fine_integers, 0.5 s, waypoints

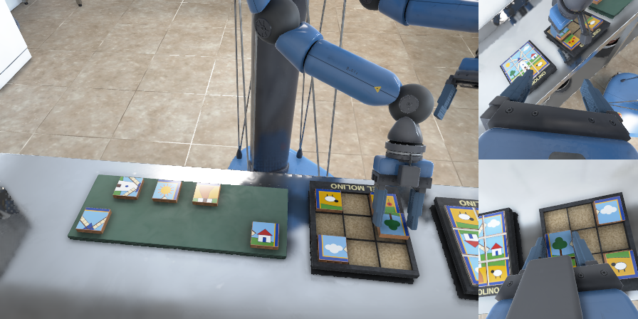R 591 -5 55, 56 -22 -80, -37 -93 0, 54. L 452 212 154, 50 -57 -66, -87 -33 -37, 94. Base. Camera 890 -389 642, -67 17 -73, 26 97 -1
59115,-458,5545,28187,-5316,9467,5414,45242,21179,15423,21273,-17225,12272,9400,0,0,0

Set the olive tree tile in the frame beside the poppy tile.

59044,-446,4053,28225,-5218,9475,4726,45243,21176,15421,21273,-17226,12274,9400,-2,-7,-1
